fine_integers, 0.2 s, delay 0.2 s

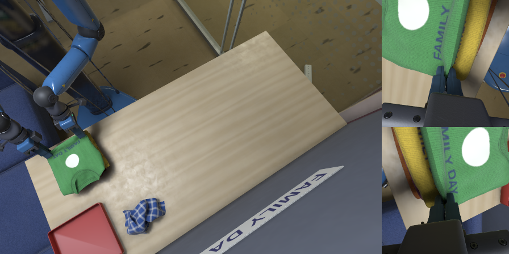R 342 -175 101, 45 7 -89, 89 5 45, 6. L 334 -21 101, 39 -7 -92, -92 -5 -39, 6. Base. Camera 791 267 993, -25 15 -96, 52 85 0
34239,-17547,10098,19122,20457,5300,647,33413,-2148,10121,-20739,19923,-4937,639,0,0,0

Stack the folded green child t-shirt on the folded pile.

33838,-17648,10070,19122,20463,5297,560,33025,-2245,10001,-20751,19924,-4932,586,1,6,-2
